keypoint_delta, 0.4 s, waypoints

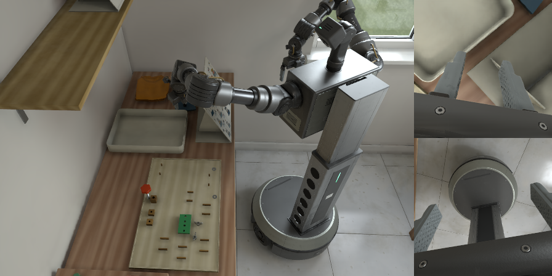R 443 1069 1462, 0 100 0, 89 0 46, 110. L -151 1034 1195, -6 94 33, 79 -16 59, 42. Base. Camera 2063, -2 73 68, 100 2 0

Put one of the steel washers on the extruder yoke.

R500500500500500500500500500 L535548370494509484518508460 B500500500
